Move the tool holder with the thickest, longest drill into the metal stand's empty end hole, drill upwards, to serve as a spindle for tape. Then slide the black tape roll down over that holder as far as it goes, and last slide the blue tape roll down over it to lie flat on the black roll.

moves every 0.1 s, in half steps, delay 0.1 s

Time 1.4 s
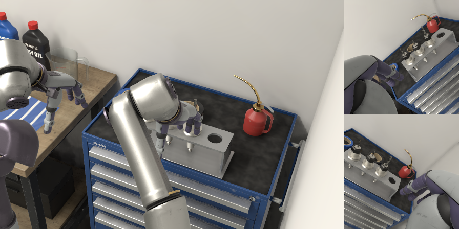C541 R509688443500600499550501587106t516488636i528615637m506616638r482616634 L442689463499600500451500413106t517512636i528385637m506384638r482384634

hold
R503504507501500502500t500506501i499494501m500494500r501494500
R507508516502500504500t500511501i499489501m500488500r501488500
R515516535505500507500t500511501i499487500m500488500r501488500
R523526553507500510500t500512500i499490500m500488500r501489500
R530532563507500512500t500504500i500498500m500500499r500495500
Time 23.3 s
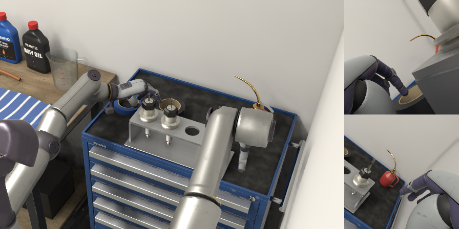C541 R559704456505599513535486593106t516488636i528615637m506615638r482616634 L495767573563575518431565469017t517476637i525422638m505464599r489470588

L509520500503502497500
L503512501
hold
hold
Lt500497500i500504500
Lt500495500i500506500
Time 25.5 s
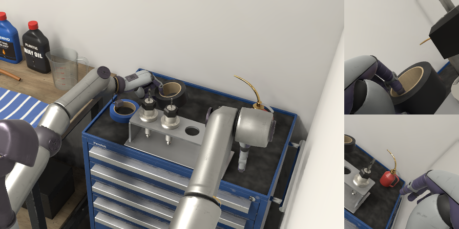C541 R559704456504599513535486593106t516488636i528615637m506615638r482616634 L499753572558578525434562457000t514465635i524437637m505468585r489473573

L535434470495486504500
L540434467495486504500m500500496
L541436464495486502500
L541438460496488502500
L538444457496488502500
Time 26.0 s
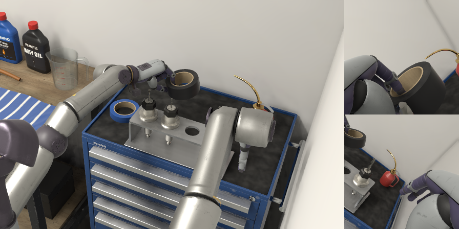C541 R559704456505599513535486593106t516488636i528615637m505615638r482616634 L510734562551582528439557445000t514465635i524436637m506468579r489472570

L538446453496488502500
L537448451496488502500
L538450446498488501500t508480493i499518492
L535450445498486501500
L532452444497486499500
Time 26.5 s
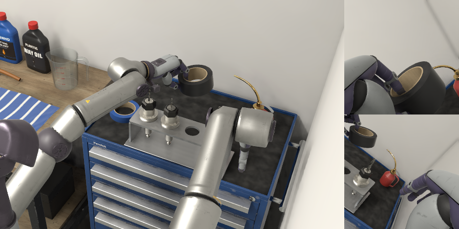C541 R559704456505599513535486593106t516488636i528615637m506615638r482616634 L519722550546583530443554438000t514465635i524436637m505468579r489472570

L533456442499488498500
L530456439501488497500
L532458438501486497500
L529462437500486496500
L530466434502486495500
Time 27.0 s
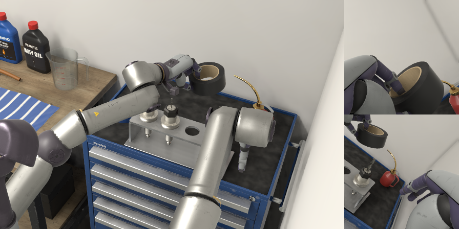C541 R559704456504599513535486593106t516488636i528615637m505615638r482616634 L527711534543583535452554431000t516465636i524436637m506468579r489472570

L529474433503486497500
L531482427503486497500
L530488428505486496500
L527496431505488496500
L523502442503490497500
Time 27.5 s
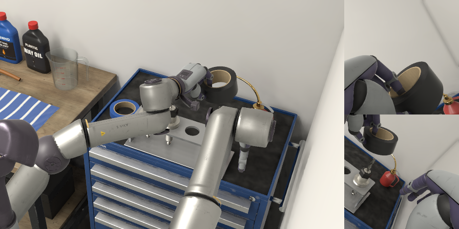C541 R559704456504599513535486593106t516488636i528615637m506615638r482616634 L536706513540580544464558427000t516465636i524436637m506468579r489472570

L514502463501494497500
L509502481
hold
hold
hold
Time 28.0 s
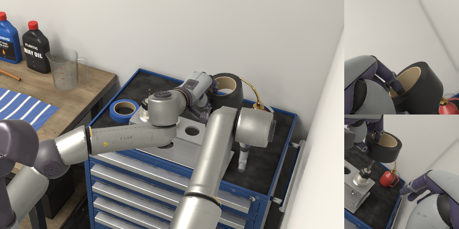C541 R559704456504599513535486593106t516488636i528615637m506615638r482616634 L538706508539580545466559426000t516465636i524436637m505468579r489472570

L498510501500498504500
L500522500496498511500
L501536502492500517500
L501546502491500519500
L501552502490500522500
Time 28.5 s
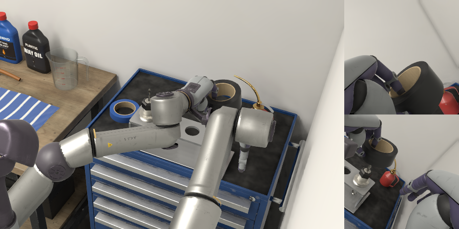C541 R559704456505599513535486593106t516488636i528615637m506615638r482616634 L538714508530586541461551423000t516465636i524436637m506468579r489472570

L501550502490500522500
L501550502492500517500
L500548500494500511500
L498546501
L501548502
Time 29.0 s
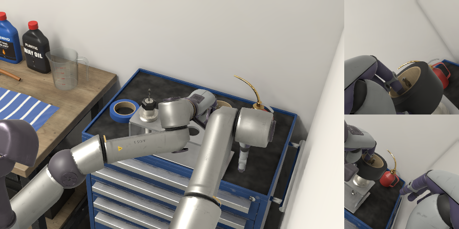C541 R559704456504599513535486593106t516488636i528615637m505615638r482616634 L537727508518592535454539420000t516465636i524436637m506468579r489472570

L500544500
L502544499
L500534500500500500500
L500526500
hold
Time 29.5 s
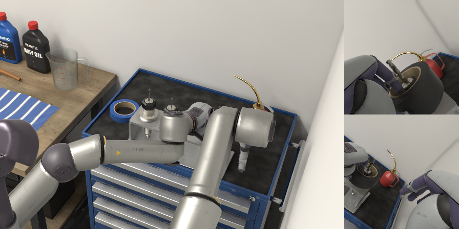C541 R559704456504599513535486593106t516488636i528615637m505615638r482616634 L537738508517592535454539420000t516465636i524436637m506468579r489472570

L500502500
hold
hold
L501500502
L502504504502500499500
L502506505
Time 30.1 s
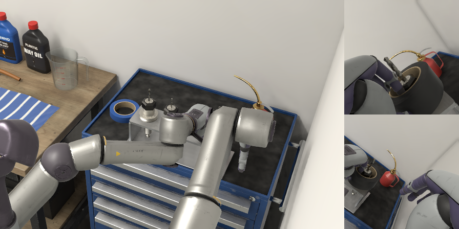C541 R559704456504599513535486593106t516488636i528615637m506615638r482616634 L537739509517592535454539420000t516465636i524436637m505468579r489472570

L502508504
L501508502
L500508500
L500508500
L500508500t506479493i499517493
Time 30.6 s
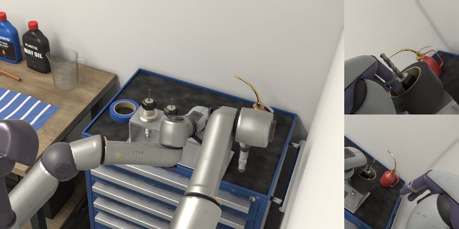C541 R559704456504599513535486593106t516488636i528615637m506615638r482616634 L537742509517592536454540420000t516465636i524436637m505468579r489472570

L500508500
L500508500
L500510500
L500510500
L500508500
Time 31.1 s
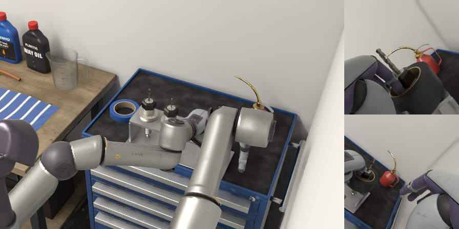C541 R559704456504599513535486593106t516488636i528615637m506615638r482616634 L537745509517592536454539420000t516465636i524436637m506468579r489472570

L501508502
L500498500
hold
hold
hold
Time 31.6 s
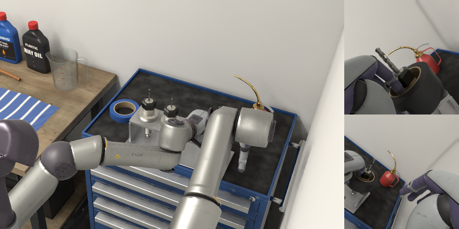C541 R559704456504599513535486593106t516488636i528615637m505615638r482616634 L537745509517592536454539420000t516465636i524436637m506468579r489472570

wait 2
L501500502t505482494i499515494
L501500502501500502500t502492498i500506498
Lt500501500i500499500
Lt500501500i500499500
Lt500502500i500498500
Lt500502500i500498500
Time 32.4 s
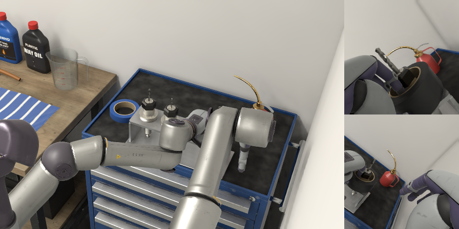C541 R559704456504599513535486593106t516488636i528615637m506615638r482616634 L537745509516592536454539420000t516467636i524434637m505468579r489472570

Li500498500
Lt501501500i500497500
hold
L500494500
L500484500i500497501
L497470497i500497501
L495462493t500499500
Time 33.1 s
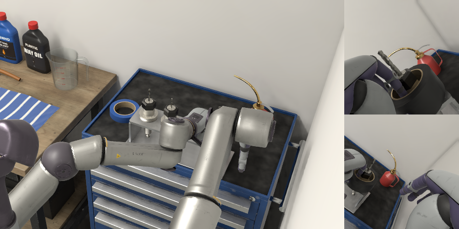C541 R559704456504599513535486593106t516488636i528615637m505615638r482616634 L537742509517592536454539420002t517469636i524432637m505468579r489472570

L492458491i500498500m500500503r500500503
L489462490t500500501i500498500m500498510r500499510
L490476493t500501501m500498510r500499512
L497490497m500497510r500498511
Lt500501500i500499500m500497510r500498508
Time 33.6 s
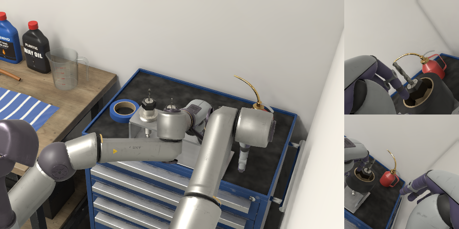C541 R559704456504599513535486593106t516488636i528615637m505615638r482616634 L535734507516592536454539420004t517469637i524429638m505467588r489471581

Lm500497509r500498505
L500502500t500502500i500497500r500499503
L490500502497502499500t500504500i500496500r500500502
L478496505495502498500t500504500
L457492512491504500500r500500501
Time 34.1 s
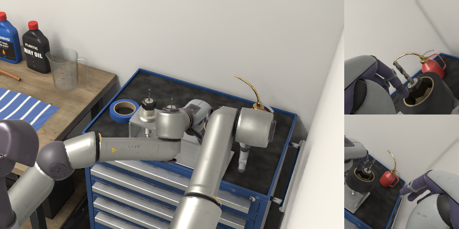C541 R559704456504599513535486593106t516488636i528615637m505615638r482616634 L534734507517592535453539420011t516472637i525426638m505464598r489470588

L440494518488506499500
L426494521486506497500
L424496520483508496500
L422500521485508496500
L425502522485508496500
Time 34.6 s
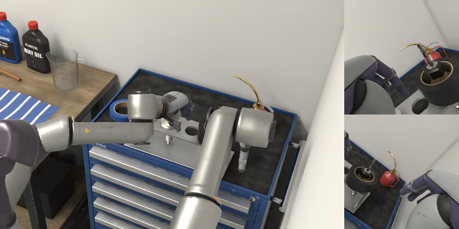C541 R559704456504599514535486593106t516488636i528615637m505615638r482616634 L514733512522595521449530419013t516473637i525425638m506464598r489470588

L423504523485508496500
L424506525487506495500
L424508525487506495500
L424510525489506494500
L422512527489504494500
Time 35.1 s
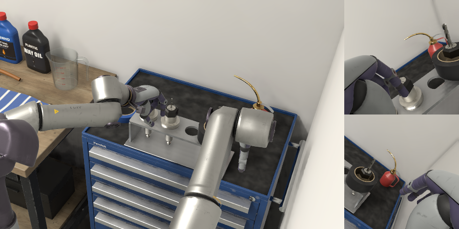C541 R559704456504599514535486593106t516488636i528615637m506615638r482616634 L494734518528596508446523419013t516473637i525425638m505464598r489470588

L424516531490504493500
L427520537490502491500
L432522539492502491500
L440526548492500492500
L451530557494498492500
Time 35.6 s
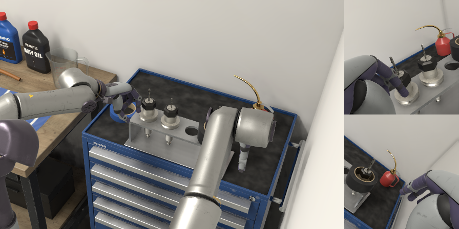C541 R559704456504599514535486593106t516488636i528615637m505615638r482616634 L477739527536593500446521419013t516473637i525425638m505464598r489470588

L458538564494498492500
L465538565495498493500
L472542567495496493500
L474544566496496491500
L476548565496496491500
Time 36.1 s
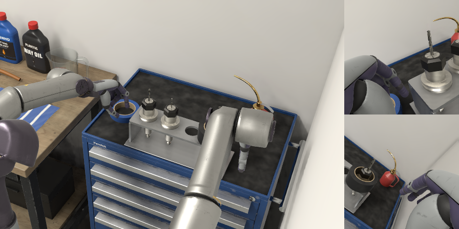C541 R559704456504599513535486593106t516488636i528615637m505615638r482616634 L467749544543590497450521416013t516473637i525425638m505464598r489470588

L479550562497496493500
L483544551498498495500
L487530534498498495500
L493518518
hold
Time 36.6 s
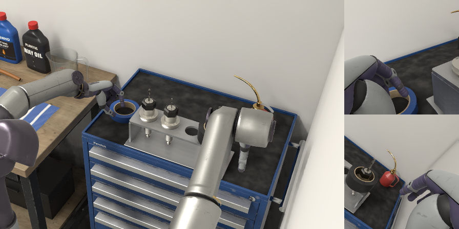C541 R559704456504599513535486593106t516488636i528615637m505615638r482616634 L463760557549587495453521414013t516473637i525425638m505464598r489470588

hold
hold
L499510507
L495522518499500498500
L492536527498498496500
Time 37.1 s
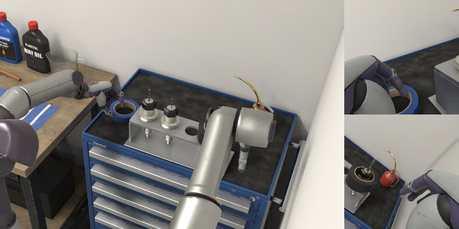C541 R559704456504599513535486593106t516488636i528615637m506615638r482616634 L462762559549587495453521414013t516473637i525425638m506464598r489470588

L490544533498498495500
L489546529498498495500
L490540522
L494530516499498498500
L496520511
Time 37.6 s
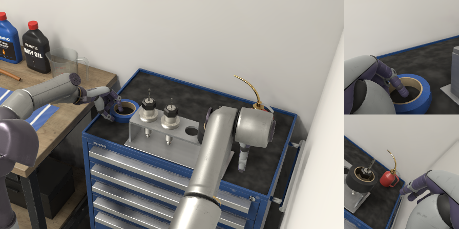C541 R559704456504599513535486593106t516488636i528615637m505615638r482616634 L460772565552585494455521413013t516473637i525425638m506464598r489470588

hold
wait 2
Lt499495500i500503500
hold
hold
Lt499497500i500503500
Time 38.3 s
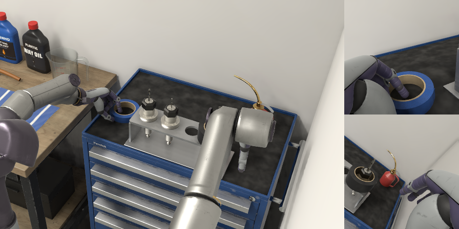C541 R559704456504599513535486593106t516488636i528615637m505615638r482616634 L459774566552585494456521413008t518469637i524427638m505464598r489470588

Lt499497500
L501502502i500503500
Lt499497500i500503500
L500502500t499497500i500503500
Lt498497500i499503500
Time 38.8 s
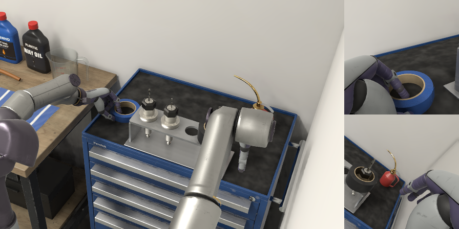C541 R559704456504599513535486593106t516488636i528615637m505615638r482616634 L459774566552585494456521413002t518466637i524431638m506464598r489470588

Lt498497500i500503500
Lt498501500i499504500
Lt499495498i500505498m500501499r500500499
Lt500487496i499512496m500502495r500501495
Lt501481494i499517493
L503498501t500488496i499511496m500502495r500501495
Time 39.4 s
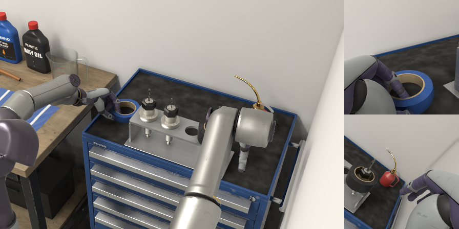C541 R559704456504599513535486593106t516488636i528615637m506615638r482616634 L459774566552585494456521413000t517462636i524435637m506465595r489470584

L505494502499500498500t500494498i499506498m500502495r500501495
L512486503m500502495r500501495
L518476505m500502495r500501495
L527464506502498499500m500502495r500501495
L536452508501496497500t501492498m500501495r500501495
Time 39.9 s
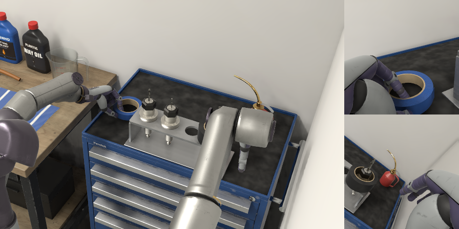C541 R559704456505599513535486593106t516488636i528615637m506615638r482616634 L463770567553585494456521413000t517463636i524434638m506467589r489472577

L547440508502496495500t502490498i499509497m500501495r500500495
L554432509502496495500t502488497i499511496m500501495r500500495
L560426502503496497500t502487496i499513495m500501495
L561426495503496497500t502485495i499515494m500501495
L560426487502496495500t503483494i499517493m500500496
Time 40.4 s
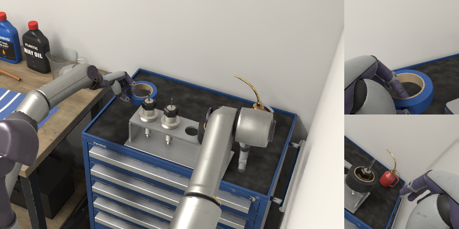C541 R559704456505599513535486593106t516488636i528615637m505615638r482616634 L477753569555583497460524412000t517462636i524434637m506468582r489472571

L559430481500496496500
L560430473501496497500t503482494i499518493m500499498
L559432470503496497500
L557434466502496495500
L556442463502498495500
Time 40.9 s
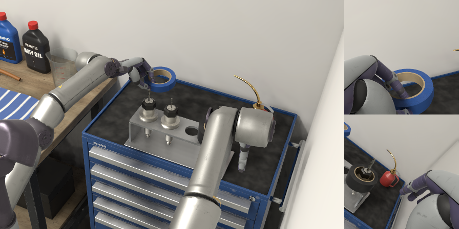C541 R559704456505599513535486593106t516488636i528615637m505615638r482616634 L494733561558581500464526410000t517462636i524435637m506468579r489472571

L554448459
L551456456501498497500
L552460449
L552460440
L558466433
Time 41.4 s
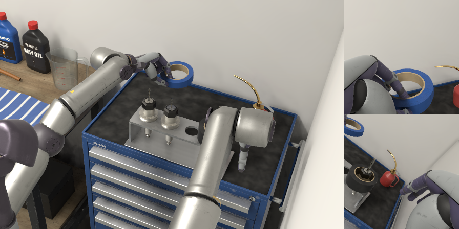C541 R559704456505599513535486593106t516488636i528615637m505615638r482616634 L509721548560580501466527410000t516462636i524435637m506468579r489472571

L557468431
L556470428501502497500
L555474426
L555478426
L558482422500502500500t505482494
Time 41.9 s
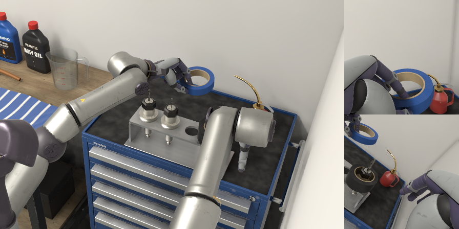C541 R559704456504599513535486593106t516488636i528615637m506615638r482616634 L524713528560580501465528411000t516462636i524435637m505468579r489472571

L556484423
L556490423501502497500
L549496433
L536498452
L524500470
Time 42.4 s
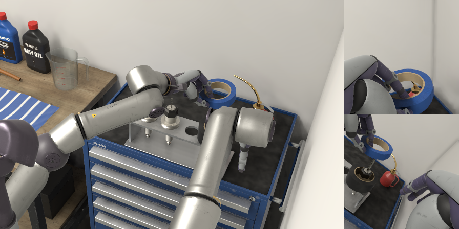C541 R559704456504599513535486593106t516488636i528615637m506615638r482616634 L538711510561579501464529411000t517462636i524435637m506468579r489472571

hold
hold
hold
hold
L500512500499500503500
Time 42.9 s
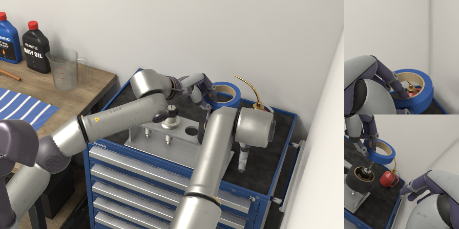C541 R559704456504599513535486593106t516488636i528615637m506615638r482616634 L539711509561579501464529411000t517462636i524435637m506468579r489472571

L500526500498500505500
L500540500497500508500
L500550500495500509500
L500554500494500511500
L499556498494500511500
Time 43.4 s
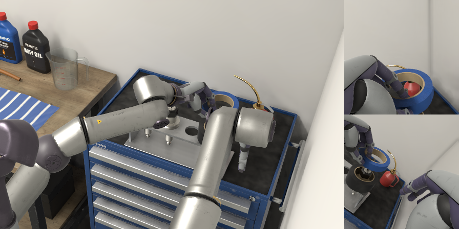C541 R559704456504599513535486593106t516488636i528615637m505615638r482616634 L539721508556583498463524410000t517462636i524435637m506468579r489472571

L499554498495500509500
L500550500
L501540502
L500526500
L500514500
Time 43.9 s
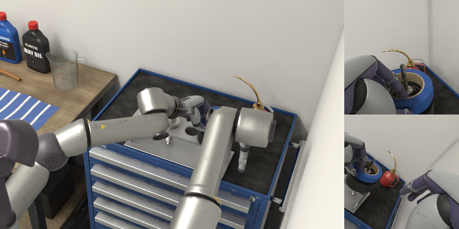C541 R559704456504599513535486593106t516488636i528615637m506615638r482616634 L538734508552586496462519410000t517462636i524435638m505468579r489472571

hold
hold
hold
L500502500
L500506500
L501508502
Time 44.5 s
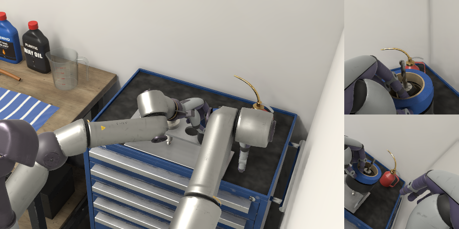C541 R559704456504599513535486593106t516488636i528615637m505615638r482616634 L538735508552586496462519410000t517462636i524435638m506468579r489472571

L501508502
L501508502
L500510500
L500514500
L500498500
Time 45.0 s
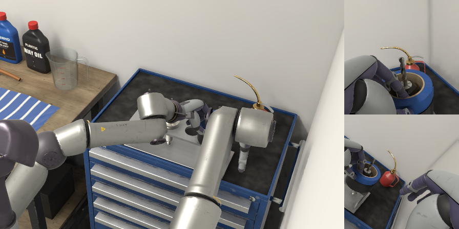C541 R559704456504599513535486593106t516488636i528615637m506615638r482616634 L538737508552585496462520410000t518461636i524434638m505468579r489472571

hold
hold
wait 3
L500500500t502491497i499511496
Lt500499500i500501500
Lt500501500i500499500
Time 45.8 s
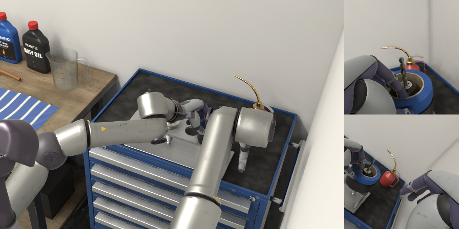C541 R559704456504599513535486593106t516488636i528615637m505615638r482616634 L538737508552586496462519410000t518462636i524434638m506468579r489472571

Lt500501500i500498500
Lt500502500i500498500
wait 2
Lt500502500m500500503r500500503
L500496500m500498510r500499510
L500488500t499502500i500499500m500498510r500499512
L497476499m500497510r500498511
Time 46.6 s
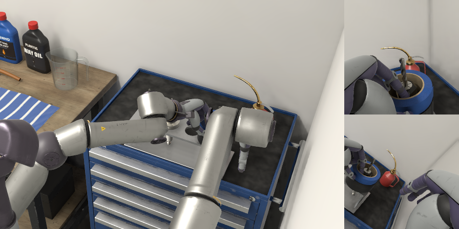C541 R559704456504599513535486593106t516488636i528615637m506615638r482616634 L538736508552585496462519410001t517466637i524431638m505467585r489472577

L496466495t499501500m500498509r500498508
L492460491m500498508
L491460489m500499506r500499503
L492468491
L496484495r500500501
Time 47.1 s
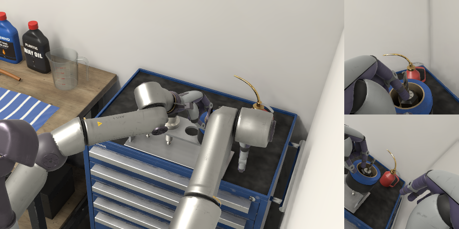C541 R559704456504599513535486593106t516488636i528615637m506615638r482616634 L537727506552585496462519410004t517467637i524430638m506464597r489470587

Lr500500501
L500500500
hold
L497498497t500506500i501495500
L485494491t500511500i501489500
L470488481498500501500t500516500i501485500
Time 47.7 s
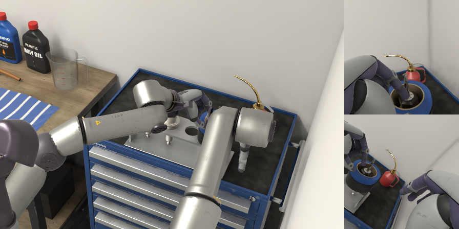C541 R559704456504599513535486593106t516488636i528615637m505615638r482616634 L535725505552585496462519410011t516472637i525425638m506464598r489470588

L451482469t500517500i502483500
L437476460t500518500i502483500
L431474456t500518500i502482500
L427474453t500518500i502483500
L424474452t500517499i501483499
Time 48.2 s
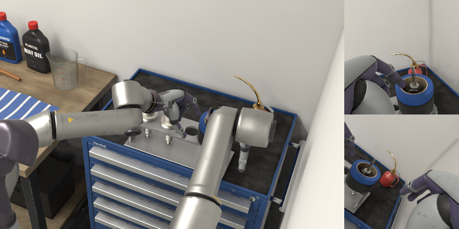C541 R559704456504599513535486593106t516488636i528615637m506615638r482616634 L519719495552585496462519410052t516500637i527398639m506464598r489470588

L424476452t500513499
L432480455i501493499
L441482460
L457488473500500500500i500499500
L476494484
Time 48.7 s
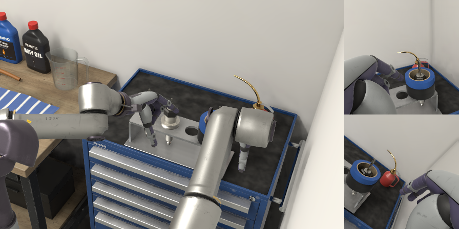C541 R559704456504599513535486593106t516488636i528615637m505615638r482616634 L502713484552585496462519409071t516512636i528385637m505464598r489470588

hold
L499500498
hold
hold
hold
